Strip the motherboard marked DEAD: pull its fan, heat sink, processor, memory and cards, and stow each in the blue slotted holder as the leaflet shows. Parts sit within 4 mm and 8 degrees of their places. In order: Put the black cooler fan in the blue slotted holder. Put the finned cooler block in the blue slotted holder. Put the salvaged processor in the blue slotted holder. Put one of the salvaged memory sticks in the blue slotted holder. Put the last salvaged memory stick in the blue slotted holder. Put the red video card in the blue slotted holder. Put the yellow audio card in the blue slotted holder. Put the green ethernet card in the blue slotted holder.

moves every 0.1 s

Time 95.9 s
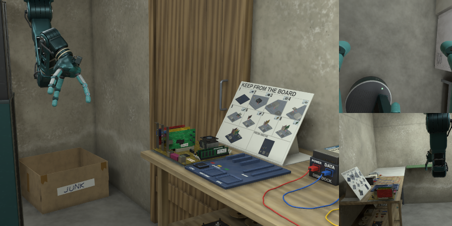C513 R406572633498588453401491486148t500416653i573542653m427542653e371562705

hold
R505500504500499500500
R513499510500497499500
R524498518499494498500
R532498524499492497500
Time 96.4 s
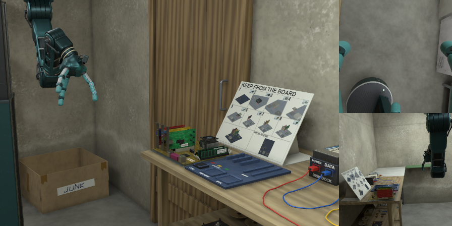C513 R412572637502588452402492482148t500416653i573542653m427542653e373563707

R538498529499491496500
R541498532500490495500
R542498535500490495500
R540498537500490495500
R538498539500489495500
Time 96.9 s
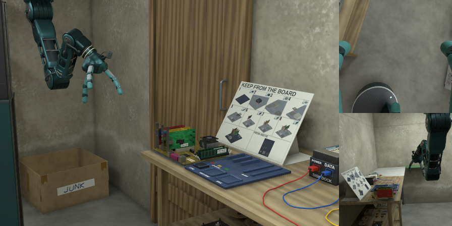C513 R435571657519587454407501463148t500416653i573542653m427542653e379566715

R536498541500489496500
R534498542500489496500
R532498543500489495500
R530499545501489495500
R527498547502490495500
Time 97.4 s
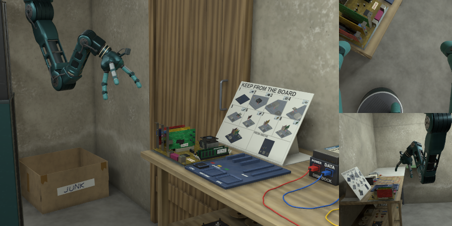C513 R453570680534585459417508445148t500416653i573542653m427542653e383568725

R525498549502490495500
R522499550501489495500
R520499550502489495500
R517499551502489496500
R515499552502489496500
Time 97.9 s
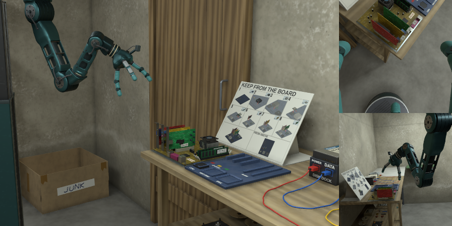C513 R464569708548582470430516431148t500416653i573542653m427542653e383571735

R512499553503489496500
R509499553503489495500
R506500553503489495500
R503500554503488496500
R501499554504488496500
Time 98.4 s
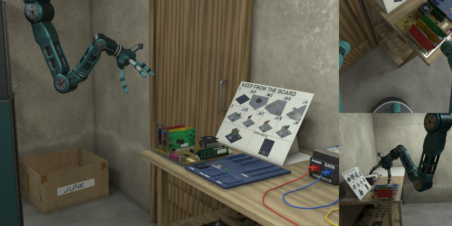C513 R468569737559579485447524419148t500416653i573542653m427542653e380574744

R498499554504489496500
R495500554504489497500
R492500553504489497500
R489501553505488497500
R486501552505488497500
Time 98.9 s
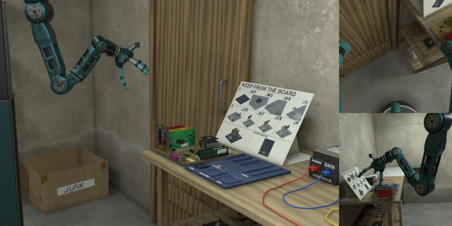C513 R464569767565576504466533412148t500416653i573542653m427542653e374577751

R483500551505488497500
R480500550505488497500
R477501549505488498500
R475501548505488498500
R472501546506488498500
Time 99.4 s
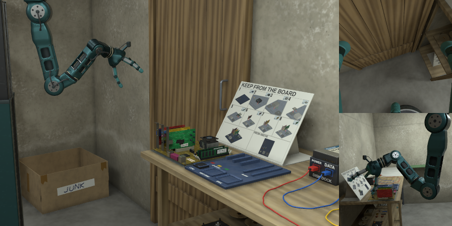C513 R452569793565572524487542410148t500416653i573542653m427542653e364579755

R469502544506488498500
R467502542506488499500
R465502540506488500500
R463502538506488500500
R462502535506488500500
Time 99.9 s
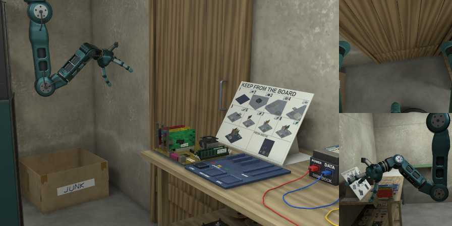C513 R433570816559567544506551414148t500416653i573542653m427542653e352579754

R464502531506488500500
R469502525505490500500
R477502518503493500500
R486501511502496500500
R495500505
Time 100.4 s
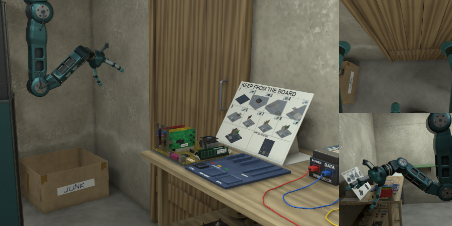C513 R420570826553564556517556419148t500416653i573542653m427542653e346579750

hold
hold
hold
B500500498
B500500492
B500500483
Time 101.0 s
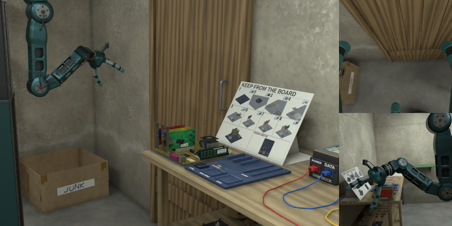C513 R420570826553564555517556419148t500416653i573542653m427542653e346579749

B500500474
R500500499 B500500466
B500500459
R500500499 B500500452
B500500445
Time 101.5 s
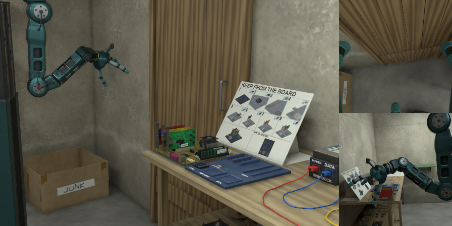C513 R431570811561564547504556417148t500416653i573542653m427542653e346579748

B500500439
B500500433
B500500428
R501500499 B500500424
B500500421
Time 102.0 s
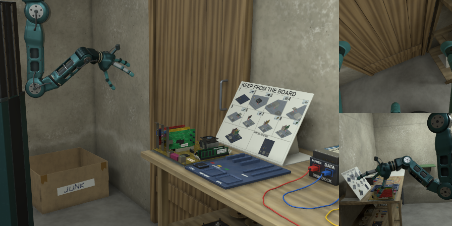C513 R444571783571564529483556419148t500416653i573542653m427542653e345579744

B500500418
B500500417
B500500416
B500500415
B500500416
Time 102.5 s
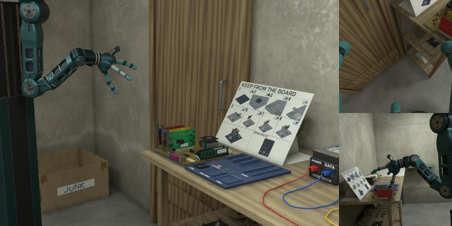C513 R450571747576564506459556428148t500416653i573542653m427542653e344579740

B500500418
B500500420
B500500424
B500500428
B500500433
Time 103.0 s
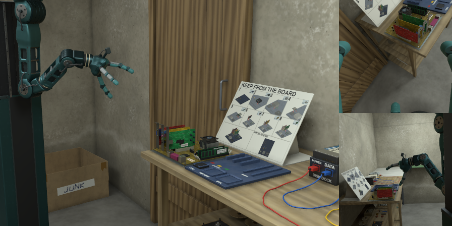C513 R444571714575564485440556443148t500416653i573542653m427542653e341579738

R500500501 B500500439
B500500445
B500500451
B500500459
B500500467
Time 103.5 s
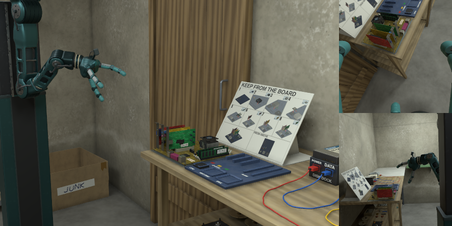C513 R436571694571564471431556455148t500416653i573542653m427542653e339579736

B500500475
R500500501 B500500483
B500500491
R501500501 B501500497
B505500500
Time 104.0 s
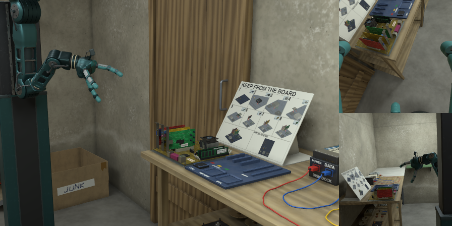C513 R434570690570564468429556458148t500416653i573542653m427542653e338579736

B511500501
B517500501
B523500501
B528500500
B533500500
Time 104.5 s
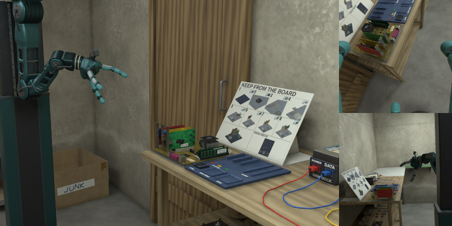C513 R440571680570564468429556458148t500416653i573542653m427542653e343579727

B538500500
B543500500
B548500499
B552500499
B556500499
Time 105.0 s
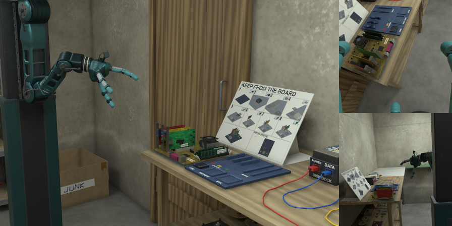C513 R452570662570564468429556458148t500416653i573542653m427542653e356579708

B559500500
B563500500
B566500500
B568500499
B570500499
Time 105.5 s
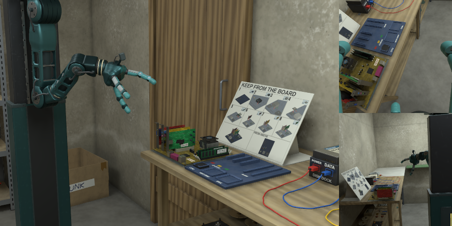C513 R471570633570564468429556458148t500416653i573542653m427542653e375579679

B572500499
B574500500
B576500500
B576500499
B576500499
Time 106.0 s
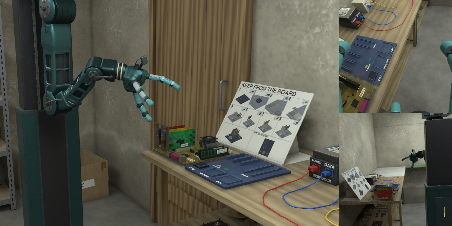C513 R495571596569564467429556458148t500416653i573542653m427542653e397579646

B575500499
B575500500
B574500500
B572500500
B569500499
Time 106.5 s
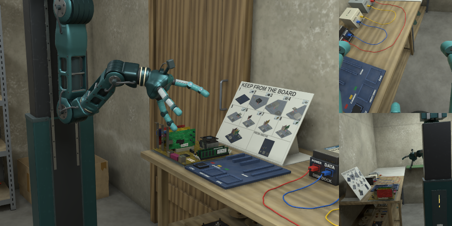C513 R516571563569564467428556459148t500416653i573542653m427542653e418579612

B567500499
R499499501 B565500499
B562500500
B558500500
B554500500
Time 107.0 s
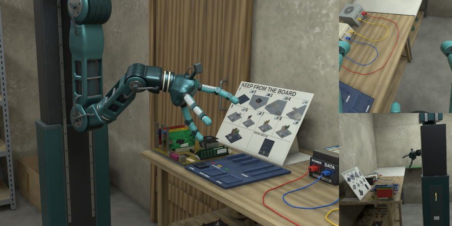C513 R533571537569564467428556459148t500416653i573542653m427542653e437579584

B550500499
B546500499
B542500500
B536500500
B531500500
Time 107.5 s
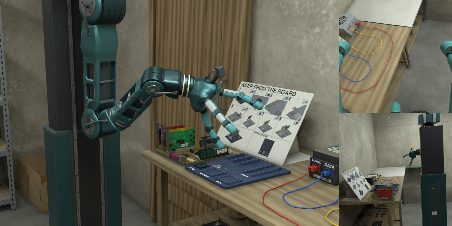C513 R546571517569564467428556459148t500416653i573542653m427542653e450579564

B526500500
B521500500
B515500500
B509500500
hold
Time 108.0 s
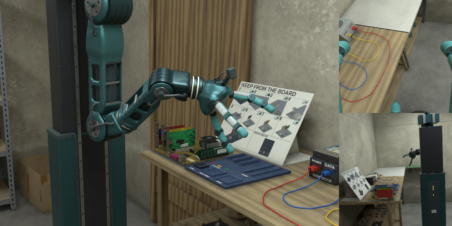C513 R551571508569564467428556459148t500416653i573542653m427542653e455579555

B500500504
B500500511
B500500520
B500500529
B500500537
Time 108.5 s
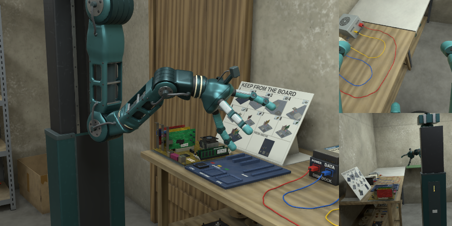C513 R555570515571564472431556454148t500416653i573542653m427542653e456579556

R501500501500499500500 B500500544
B500500550
B500500556
B500500562
B500500568
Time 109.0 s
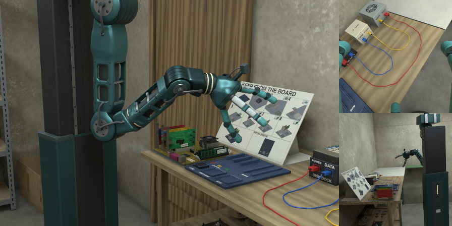C513 R563570538576564488443556441148t500416653i573542653m427542653e458579557

B500500573
B500500577
R500500501 B500500580
B500500582
B500500583
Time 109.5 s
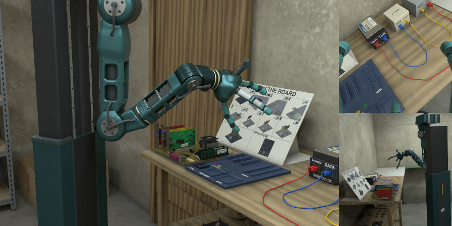C513 R567570572576564510462556427148t500416653i573542653m427542653e461579560

B500500585
B500500585
B500500584
B500500582
B500500580
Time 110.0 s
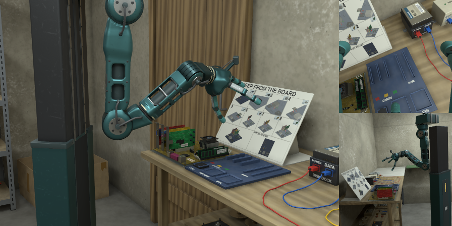C513 R560570608569564533487556418148t500416653i573542653m427542653e463579564

B500500577
B500500572
B500500568
B500500562
B500500557
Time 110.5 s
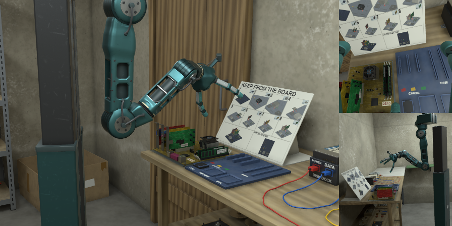C513 R546570635559564549508556418148t500416653i573542653m427542653e463579567

B500500550
R500500499 B500500542
B500500534
B500500527
B500500520
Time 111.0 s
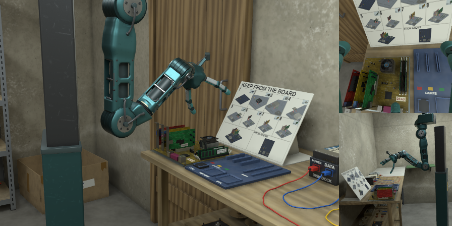C513 R536570647552564557519556419148t500416653i573542653m427542653e463579569

R501500500 B500500511
R501500499
hold
hold
hold
hold
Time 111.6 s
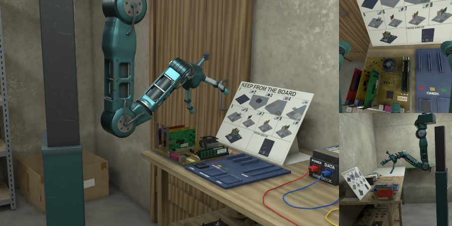C513 R535571648551564558520556420148t500416653i573542653m427542653e463579569

R501506505497500502500t500502500i499499500m501499500
R502512510494500505500t500507500i494497500m506497500
R504519515491500508500t500512500i490494500m510494500
R505524519489500510500t500511500i490494500m510494500
R506528522487500512500t500508500i491495500m509495500
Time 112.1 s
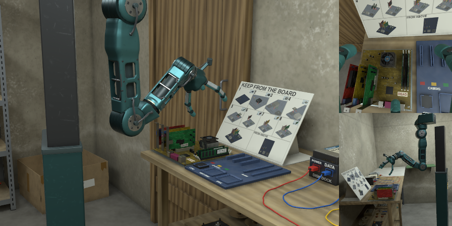C513 R537578653544576549514548413129t500427653i563536653m437536653e471579575

R506530523486500513500t500505500i491495500m509495500
R506530523486500513500t500504500i491495500m509495500
R506530523486499513500t500506500i491495500m509495500
R506531524486499513500t500507500i491495500m509495500
R507531524486500513500t500508500i490494500m510494500
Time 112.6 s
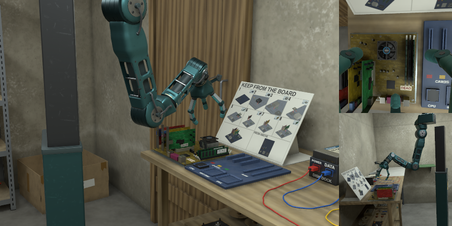C513 R539594664525592529507528404106t500435653i552530653m448530653e486576591

R507531524486500512500t500508500i491495500m509495500
R506531524487499512500t500508500i496498500m504498500
R505530522488500512500t500508500i497498500m503498500
R505529518489500510500t500508500
R503527511493500506500t500504499i489494498m511494498
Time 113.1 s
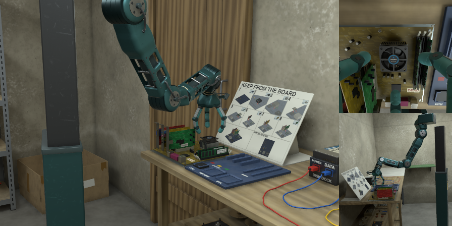C513 R542612676502600502503502400083t500449653i542524653m458524653e499566608

R501523504t500501500i499500500m501500500
R499518500t500501500
R499512498
R499506499
hold
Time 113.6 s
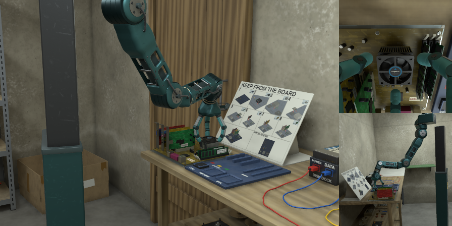C513 R542621677500600500503500400079t500451653i541524653m459524653e500565609

hold
hold
Rt500503500i497498500m503498500
R501500500t500505500i495497500m505497500
Rt500505500
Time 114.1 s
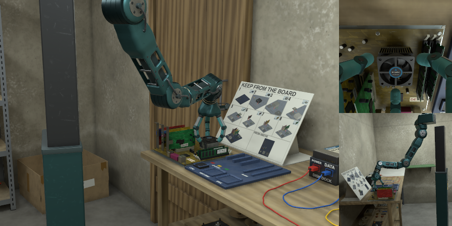C513 R542621677500600500503500400077t500453653i540523653m460523653e500565609

Rt500505500i495497500m505497500
Rt500505500i495497500m505497500
Rt500505500i495497500m505497500
Rt500506500i500500499m505497500
Rt500500499m505497500
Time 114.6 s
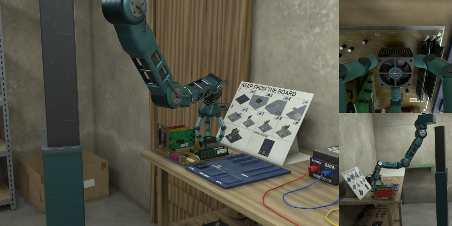C513 R542621677500600500503500400062t500460653i535520653m468518653e500565609

Rm505497499
Rm502499500
Rt500510499i490494498m509495497
Rt500518496i481489494m518489492
R500499500t500523493i474485490m526485487
R501496500t500521493m525486488
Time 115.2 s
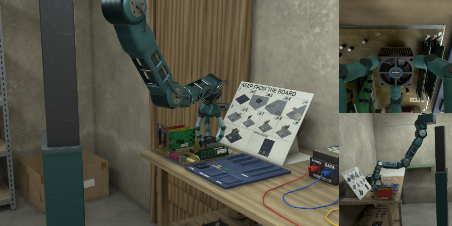C513 R542621677500600500503500400056t500462652i534520652m473516652e500565609

R501491500m523487489
R501485500
R500484497
R501487486
R503493472
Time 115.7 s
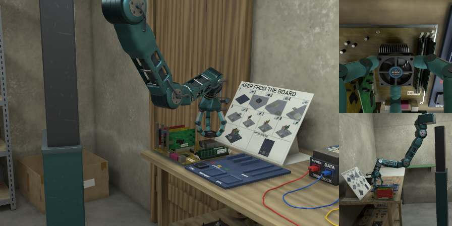C513 R542614675500600500503500400055t500462652i534520652m473515652e500566608

R504499458
R505502450
R506504445
R506504445
R506505445
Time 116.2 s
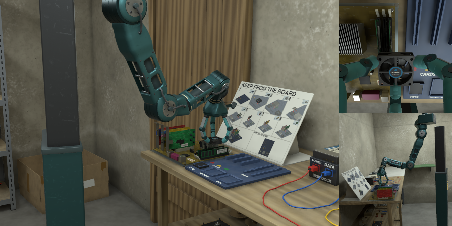C513 R545615652500600501503501400055t500462652i534519652m473515652e495573592

R506505446
R506505445
R506504445
R506504445t500521493m522488490
R506505445
